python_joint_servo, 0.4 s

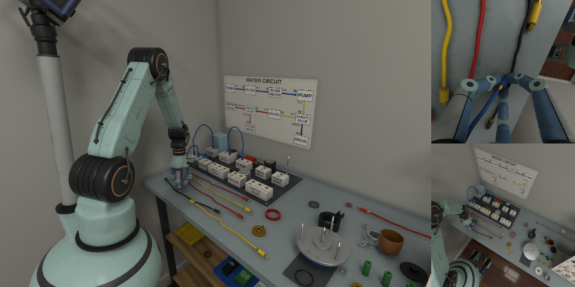R joints -30 32 115 -9 39 -128, 318 191 26, -17 -13 -98, -96 26 14, 12, tips 0 -13 147, 13 8 147, -12 7 148. Torso joints 274. Base. Camera -154 -593 590, 62 69 -38, 73 -68 -5
arm.servo_j([-0.525, 0.562, 2.015, -0.156, 0.672, -2.226])
arm.gripper.move(0.012)
arm.move_thumb(0.000, -0.013, 0.147)
arm.move_index(0.013, 0.008, 0.147)
arm.move_middle(-0.012, 0.007, 0.148)
torso.move(0.274)
base.move(0.000, 0.000, 0.000)

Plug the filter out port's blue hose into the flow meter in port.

arm.servo_j([-0.525, 0.562, 2.014, -0.156, 0.672, -2.226])
arm.gripper.move(0.000)
arm.move_thumb(0.000, 0.002, 0.139)
arm.move_index(-0.006, -0.003, 0.135)
arm.move_middle(0.007, -0.004, 0.135)
